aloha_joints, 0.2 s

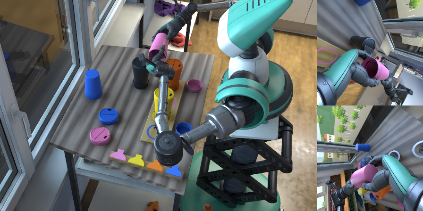R joints 126 100 -118 129 136 -37 66, 439 -183 211, 0 100 1, 77 1 -64, 59, tips 16 9 125, 24 83 126, 6 83 125, -10 43 56, -22 42 51. L joints 85 48 -75 129 67 -41 162, 437 -92 208, 2 -100 3, -50 1 86, 70, tips 15 -3 125, 24 -88 126, 6 -89 126, -10 -41 66, -21 -39 59. Torso joints 183. Base. Camera 173 1259 1333, 12 -68 -72, -97 -23 5
[1.479, 0.830, -1.307, 2.256, 1.176, -0.708, 2.830, 0.73, 0.015, -0.003, 0.125, 0.024, -0.088, 0.126, 0.006, -0.089, 0.126, -0.010, -0.041, 0.066, -0.021, -0.039, 0.059, 2.193, 1.750, -2.053, 2.243, 2.376, -0.650, 1.147, 0.61, 0.016, 0.009, 0.125, 0.024, 0.083, 0.126, 0.006, 0.083, 0.125, -0.010, 0.043, 0.056, -0.022, 0.042, 0.051, 0.183, 0.000, 0.000, 0.000]

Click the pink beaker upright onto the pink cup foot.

[1.477, 0.834, -1.307, 2.256, 1.179, -0.704, 2.824, 0.54, 0.020, -0.065, 0.105, 0.022, -0.061, 0.123, 0.005, -0.060, 0.118, -0.010, -0.041, 0.064, -0.020, -0.039, 0.056, 2.193, 1.753, -2.054, 2.244, 2.377, -0.651, 1.144, 0.63, 0.016, 0.009, 0.125, 0.024, 0.085, 0.126, 0.006, 0.085, 0.125, -0.010, 0.043, 0.056, -0.021, 0.042, 0.051, 0.183, 0.000, 0.000, 0.000]
